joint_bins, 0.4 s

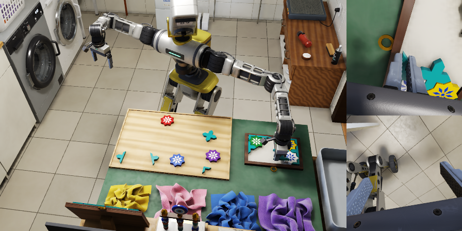R joints 126 94 -101 127 -76 111 -144, 280 -380 194, 0 0 -100, 0 -100 0, 110. L joints 115 104 -113 74 84 -90 -89, 243 673 56, 0 -1 -100, -87 -50 0, 9. Torso joints 365. Base. Camera 1325 901 1413, -55 -42 -72, -58 81 -3

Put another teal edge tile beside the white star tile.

128 128 128 128 128 128 128 255 126 126 125 118 131 133 112 0 128 128 128 128
